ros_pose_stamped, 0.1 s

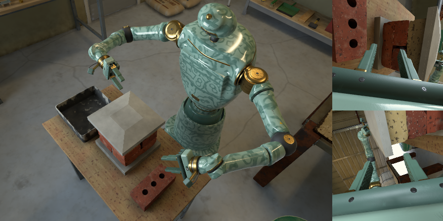R 523 -214 956, 9 96 -26, 0 -26 -97, 62. L 633 214 896, 35 -75 -57, -15 -64 75, 43. Base. Camera 981 447 1762, -49 -39 -78, -70 71 9
right_pose: {position: {x: 0.5226, y: -0.2141, z: 0.9558}, orientation: {x: -0.792, y: 0.027, z: -0.034, w: 0.609}}
right_gripper: {position: 0.0621}
left_pose: {position: {x: 0.6326, y: 0.2136, z: 0.8963}, orientation: {x: 0.885, y: 0.010, z: 0.194, w: 0.424}}
left_gripper: {position: 0.0429}
base: {forward: 0.0000, left: 0.0000, turn_left: 0.000}

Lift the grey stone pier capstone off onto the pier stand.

right_pose: {position: {x: 0.5227, y: -0.2143, z: 0.9557}, orientation: {x: -0.792, y: 0.027, z: -0.034, w: 0.609}}
left_pose: {position: {x: 0.6539, y: 0.1892, z: 0.9159}, orientation: {x: 0.836, y: 0.066, z: 0.210, w: 0.502}}
left_gripper: {position: 0.0479}
base: {forward: 0.0001, left: 0.0000, turn_left: 0.000}
